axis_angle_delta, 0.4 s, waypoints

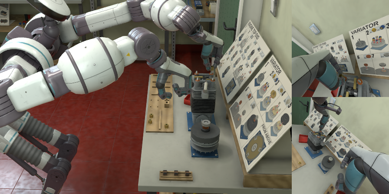R 719 -443 286, 0 0 -100, 94 35 0, 9, tips 24 37 133, 26 79 135, 9 54 93. L 879 -111 258, 5 3 -100, -82 -57 -6, 1, tips 22 -42 152, 24 -73 154, 9 -55 79. Base. Camera 686 -1513 896, -5 87 -49, 100 5 -1

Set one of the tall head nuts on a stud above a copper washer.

right position: 0.0 0.0 0.0; gripper: 0.9; thumb: 0.0 0.0 0.0; index: 0.0 0.0 0.0; middle: 0.0 0.0 0.0
left position: 0.1 0.0 -0.7; rotation: -0.29 -0.85 0.44 0.1; gripper: 0.0; thumb: 0.1 -0.9 -0.2; index: 0.1 0.9 -0.3; middle: 0.0 0.0 0.0
